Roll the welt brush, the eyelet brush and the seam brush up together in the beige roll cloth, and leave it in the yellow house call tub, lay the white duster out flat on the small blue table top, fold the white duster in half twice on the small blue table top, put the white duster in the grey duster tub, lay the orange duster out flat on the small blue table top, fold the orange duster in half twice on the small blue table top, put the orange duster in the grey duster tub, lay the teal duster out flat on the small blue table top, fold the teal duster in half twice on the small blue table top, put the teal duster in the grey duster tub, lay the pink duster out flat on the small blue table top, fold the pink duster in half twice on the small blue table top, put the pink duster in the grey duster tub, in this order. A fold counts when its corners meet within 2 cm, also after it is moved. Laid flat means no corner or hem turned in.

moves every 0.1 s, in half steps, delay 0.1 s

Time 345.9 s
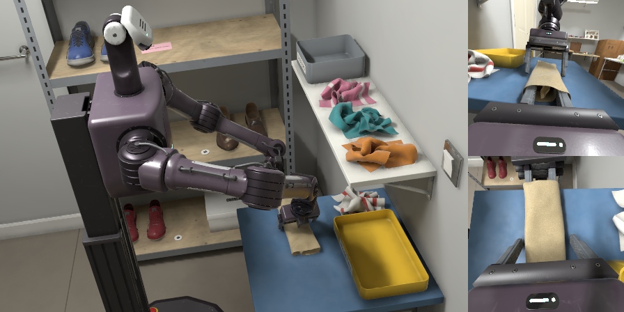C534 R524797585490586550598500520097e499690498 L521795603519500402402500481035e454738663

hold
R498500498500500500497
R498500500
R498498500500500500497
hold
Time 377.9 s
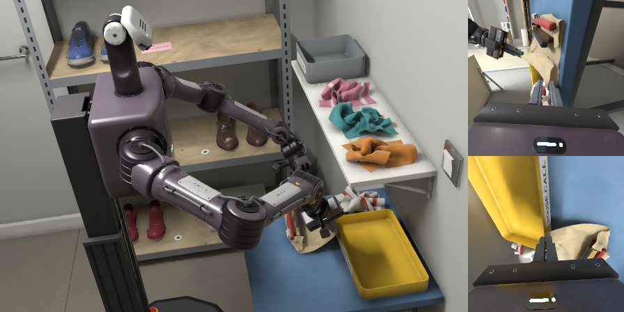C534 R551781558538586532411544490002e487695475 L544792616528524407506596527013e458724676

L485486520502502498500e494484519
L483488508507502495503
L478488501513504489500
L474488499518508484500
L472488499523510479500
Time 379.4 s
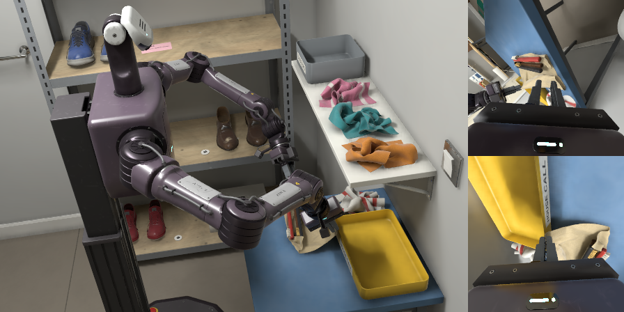C534 R551781558538586532411544490002e487695475 L526785618525564428555552565020e447704696

L481494490527520491500e523476495
L482494486527522491500
L484494486527522491500
L484496484527522493500
L486496482527522495503
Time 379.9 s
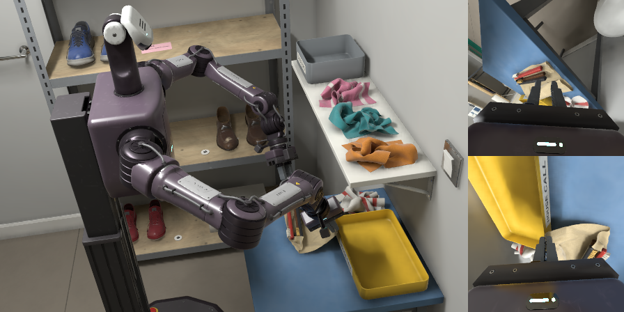C534 R551781558538586532411544490002e487695475 L522784615517580442572530563020e452698694

L488496482527524495500
L490496483527524495500
L492498483527524497500
L492500485527526497504
L496500485525526497500
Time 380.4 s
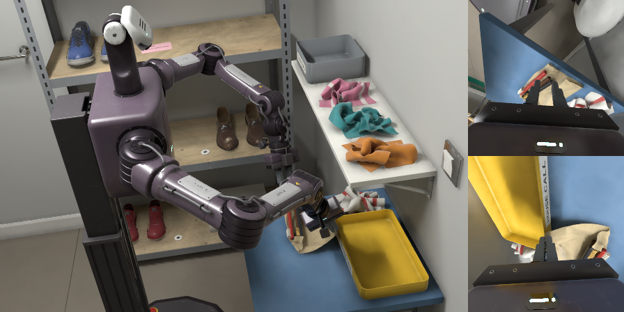C534 R551781558538586532411544490002e487695475 L520783611509592461586512549025e464694687

L498500486524526499500
L496502485524526499500e552480448
L498502484524526499500
L498504484524526501500
L498504484524528501503
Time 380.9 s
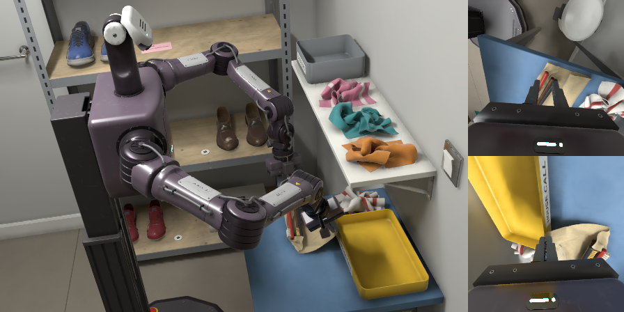C534 R552781558538586532411544490002e487695475 L520784606502598482596503528025e476690674

L498504484522526501500
L498504484522524501500
L497504488518520500500
L499500494512514499500
hold
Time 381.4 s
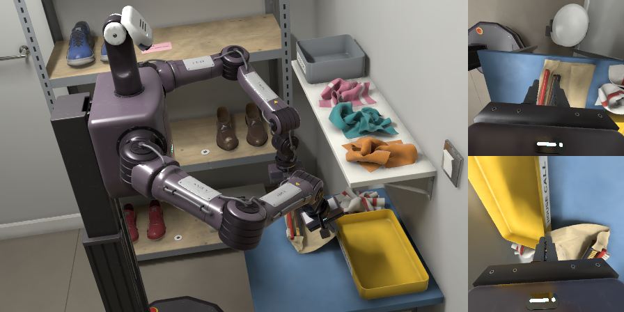C534 R552781558538586532411544490002e487695475 L520786603500600500600500507028e484687660

L498498500
hold
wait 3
L498500502
hold
hold
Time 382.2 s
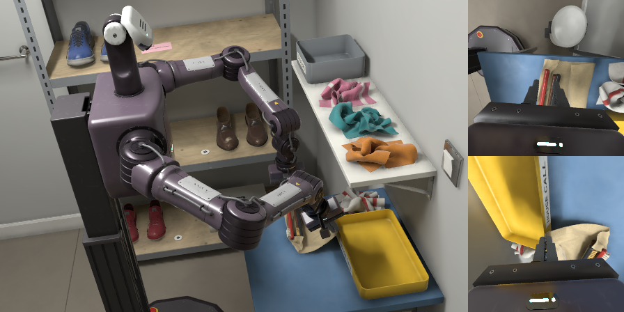C534 R552781558538586532411544490002e487695475 L520786603500600500600500507028e484687660

L498500502
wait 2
L497510508500504500496
L494522515500508500493
L494530515500508500500
L495532511
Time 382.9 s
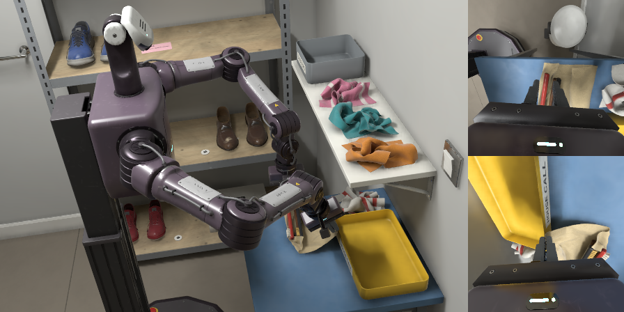C534 R551781558538586532411544490002e487695475 L520790605500600500600500503021e483689661

L495528505500502500500
L498522502
L498518500
L498514502
L498508502
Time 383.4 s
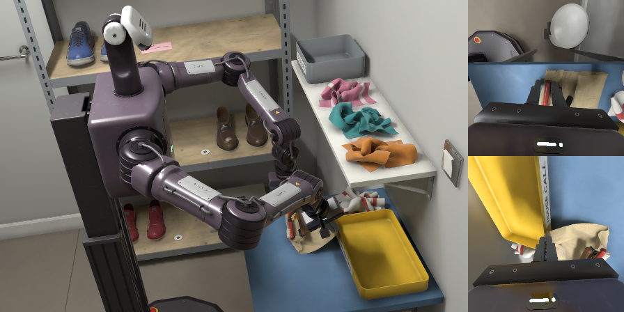C534 R551781558539586532411544490002e487695475 L519797605500600500600500502021e483693660

R498498502
hold
hold
L498498502500500498494
L500498502
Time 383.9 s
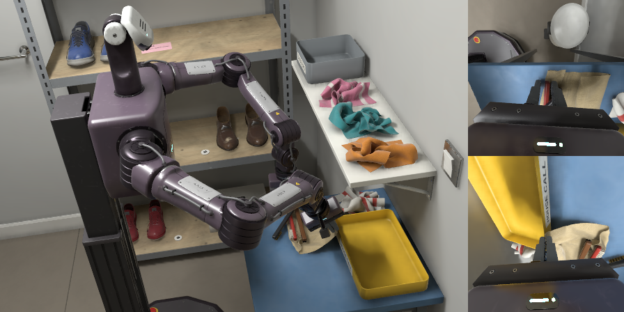C534 R551781558538586532411544490002e487695475 L519797605500600500600500502021e483693660

hold
L502498500
L502498500500500500494
hold
L498498502500500500497
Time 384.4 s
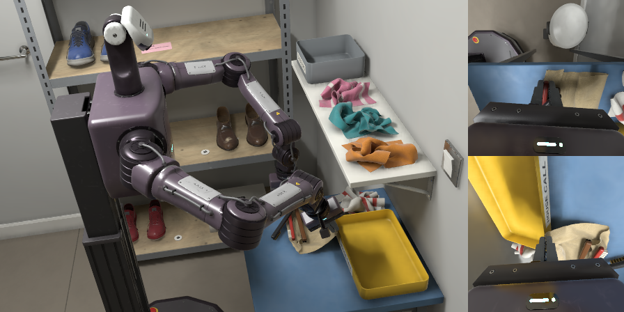C534 R551781558538586532411544490002e487695475 L520797605500600500600500502010e483693659

hold
L496498502500500500497
L496498502500500500497
L498498502500500500497
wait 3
L498498500498500500503
L496498500
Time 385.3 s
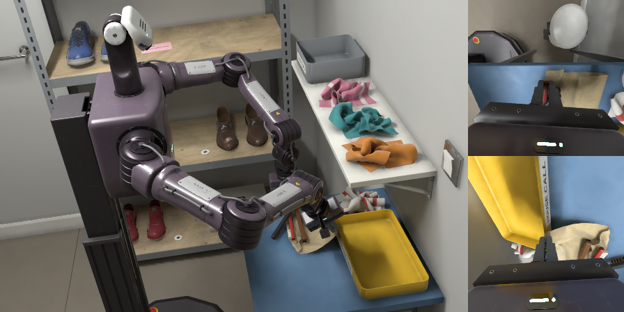C534 R551781558538586532411544490002e487695475 L520797606500600500600500502010e483693660

L496500500500500500506
L496500500
L496498502500498500507
L496496502
L496492502
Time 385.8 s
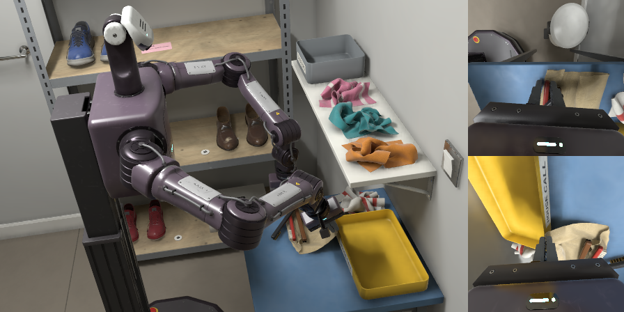C534 R551781558538586532411544490002e487695475 L520797605500600500600500503017e483693660

L498486502
L498482504e502486500
L496478502
L494476501498502498503
L495470495498504498500
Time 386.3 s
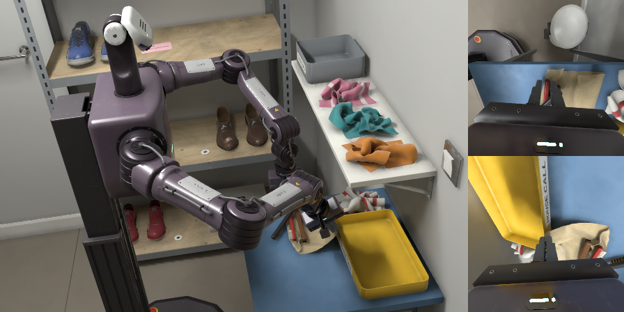C534 R551781558538586532411544490002e487695475 L519792606500600500600500503017e483689662

L495466489500506500506
L492470479502512502500
L491476471500516500507
L489484458500524500500
L486492448500530500500
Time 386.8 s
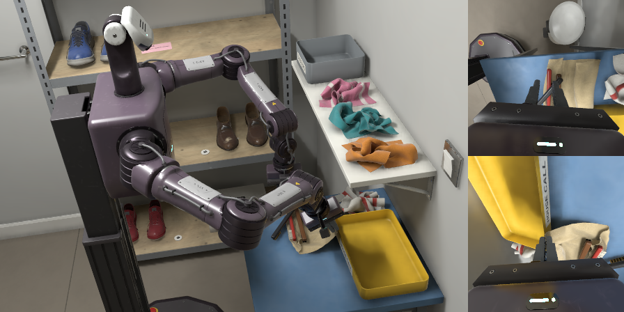C534 R552781558538586532411544490002e487695475 L518785600500600499600499492025e485686658

L485496440500534500500
L485496440500534500505
L488498450500530500500
L488498462500522500500e508496463
L492498479500512498500e505494476
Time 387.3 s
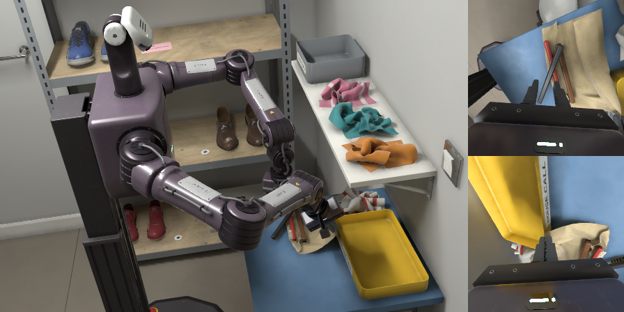C534 R551781558538586532411544490002e487695475 L515784585500600500593500462030e488685646

Le501498492
Re504500504 L498498502498500500500
hold
hold
hold
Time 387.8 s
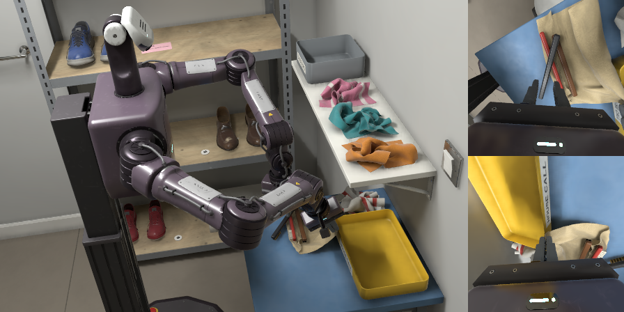C534 R552781558538586532411544490002e487695475 L514784583500600499591499459030e488685645

hold
L496512498500510500497
L495524493500520500496
L495530493502518500500
L494530497502512500500
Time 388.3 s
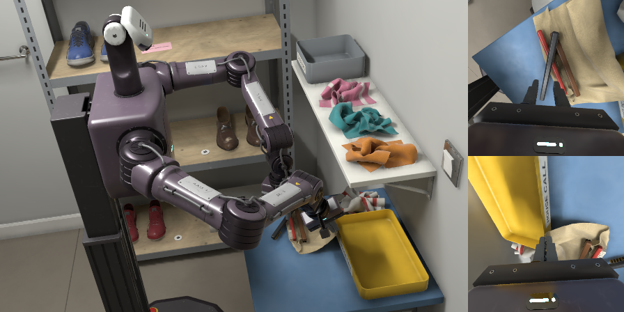C534 R551781558538586532411544490002e487695475 L514788582500600500587500451029e489687643

L496526498500506500500
L496524500
L498516502
L498510502
L498504502500500500497
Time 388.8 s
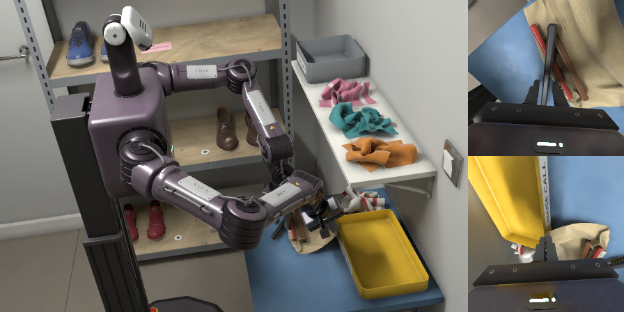C534 R551781558538586532411544490002e487695475 L514794581500600500585500448026e489690641

L496502502500500500497
hold
L498498502498500500497
hold
hold
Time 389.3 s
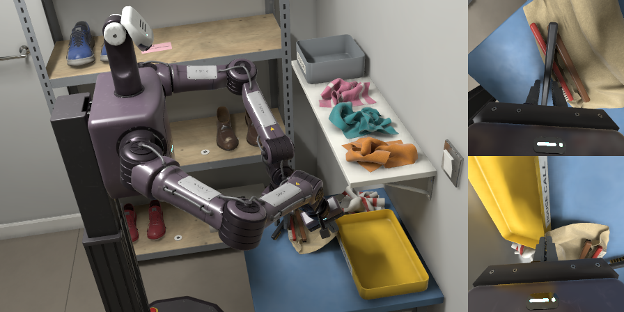C534 R551781558538586532411544490002e487695475 L513795581500600500585500448023e489690641

hold
L498498502500500498494
hold
L498498502502500498494
hold
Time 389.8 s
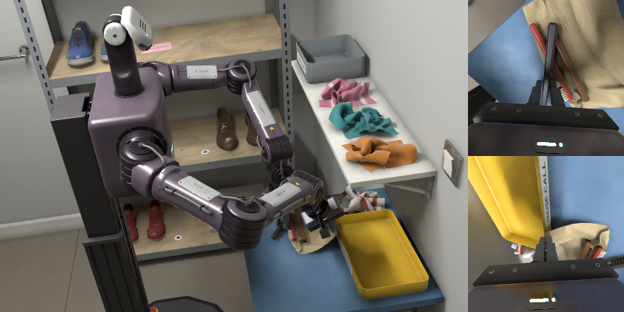C534 R551781558538586532411544490002e487695475 L513795581500600500585500448013e489690641

L498498502500500500495
hold
hold
hold
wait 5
L500488502
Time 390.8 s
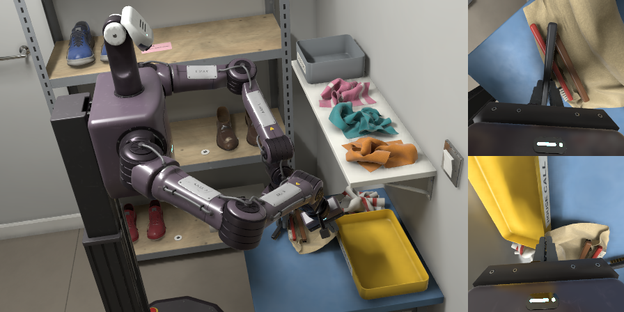C534 R551781558538586532411544490002e487695475 L513795581500600501585500448013e489690641

L500478502
L502474502
L506474503498498502500
R498500502 L516476500496490500500
R498502504 L526482499496480496500
